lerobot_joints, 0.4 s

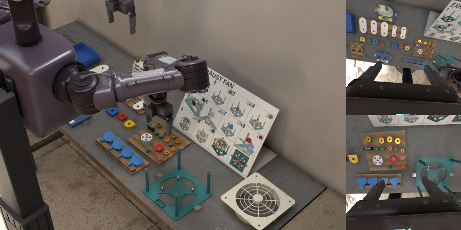R joints 99 41 -120 114 -65 -4 -18, 408 -170 193, 1 0 -100, -2 -100 0, 97. L joints 136 20 -124 90 -75 42 153, 510 115 467, 0 0 -100, 0 -100 0, 110. Torso joints 922. Base. Camera -576 -1173 1452, 55 52 -65, 68 -73 -1
{"right_j1.pos": 99.1, "right_j2.pos": 41.2, "right_j3.pos": -120.5, "right_j4.pos": 114.0, "right_j5.pos": -64.5, "right_j6.pos": -4.0, "right_j7.pos": -18.5, "right_grip.pos": 88, "left_j1.pos": 136.1, "left_j2.pos": 19.7, "left_j3.pos": -123.6, "left_j4.pos": 90.4, "left_j5.pos": -75.2, "left_j6.pos": 42.4, "left_j7.pos": 153.3, "left_grip.pos": 100, "t1.pos": 922.3, "forward.pos": 0.0, "left.pos": 0.0, "turn_left.pos": 0.0}

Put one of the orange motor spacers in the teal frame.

{"right_j1.pos": 86.6, "right_j2.pos": 36.0, "right_j3.pos": -124.4, "right_j4.pos": 102.4, "right_j5.pos": -54.5, "right_j6.pos": -10.3, "right_j7.pos": -26.5, "right_grip.pos": 30, "left_j1.pos": 135.8, "left_j2.pos": 19.8, "left_j3.pos": -123.6, "left_j4.pos": 90.7, "left_j5.pos": -74.9, "left_j6.pos": 42.0, "left_j7.pos": 153.6, "left_grip.pos": 100, "t1.pos": 924.8, "forward.pos": -0.1, "left.pos": -0.1, "turn_left.pos": 0.0}
